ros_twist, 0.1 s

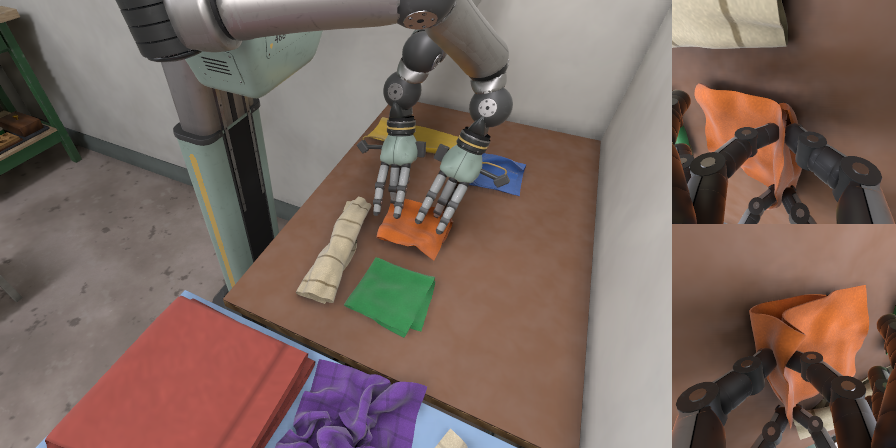R 468 -3 843, -17 -34 -93, -1 -94 34, 0, tips 0 -14 145, 23 78 145, 0 3 147, -23 78 145. L 375 -3 839, 18 -33 -93, 0 94 -33, 1, tips 0 8 145, 23 -78 145, 0 -10 146, -23 -85 143. Base. Camera 565 -669 1429, -33 63 -70, 89 45 -2

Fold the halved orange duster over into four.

right_twist: {linear: {x: 0.003, y: 0.054, z: -0.026}, angular: {x: 0.00, y: 0.00, z: 0.00}}
right_gripper: {position: 0.000}
right_thumb: {thumb_x: 0.000, thumb_y: 0.000, thumb_z: 0.000}
right_index: {index_x: 0.000, index_y: 0.000, index_z: 0.000}
right_middle: {middle_x: 0.000, middle_y: 0.000, middle_z: 0.000}
right_ring: {ring_x: 0.000, ring_y: 0.000, ring_z: 0.000}
left_twist: {linear: {x: 0.002, y: 0.054, z: -0.024}, angular: {x: -0.10, y: 0.00, z: 0.00}}
left_gripper: {position: 0.000}
left_thumb: {thumb_x: 0.000, thumb_y: 0.000, thumb_z: 0.000}
left_index: {index_x: 0.000, index_y: 0.000, index_z: 0.000}
left_middle: {middle_x: 0.000, middle_y: 0.000, middle_z: 0.000}
left_ring: {ring_x: 0.000, ring_y: 0.000, ring_z: 0.000}
cmd_vel: {linear: {x: 0.000, y: 0.000}, angular: {z: 0.00}}
